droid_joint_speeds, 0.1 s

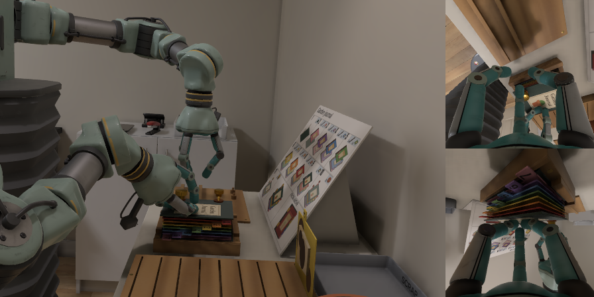R joints 32 31 -61 126 35 -74 -4, 468 -4 890, 62 53 -58, -35 84 40, 5, tips 0 -11 146, 9 5 147, -9 5 146. L joints 88 34 -101 103 -123 96 39, 484 153 917, -1 2 -100, 100 -4 -1, 34, tips 0 25 146, 22 -12 146, -22 -13 146. Torso joints 402. Base. Camera 414 -905 1168, 12 98 -18, 99 -11 6

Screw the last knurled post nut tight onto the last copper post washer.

[0.00, 0.00, 0.00, 0.00, 0.00, 0.00, 0.00, 0.94, 0.000, 0.000, 0.000, 0.000, 0.000, 0.000, 0.000, 0.000, 0.000, -0.03, 0.35, 0.04, -0.41, 0.09, -0.04, -0.06, 0.76, 0.000, 0.000, 0.000, 0.000, 0.000, 0.000, 0.000, 0.000, 0.000, 0.000, 0.000, 0.000, 0.00]
